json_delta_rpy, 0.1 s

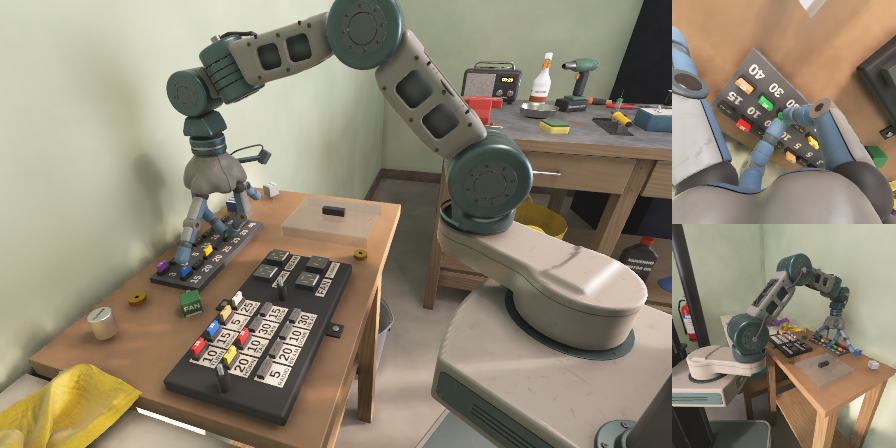R 606 229 35, 0 0 -100, -48 88 0, 160, tips 0 -126 136, 10 0 154, 0 126 136, -9 0 153. Base. Camera 20 482 387, 63 -60 -50, -69 -72 -2

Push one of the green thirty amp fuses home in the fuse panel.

{}
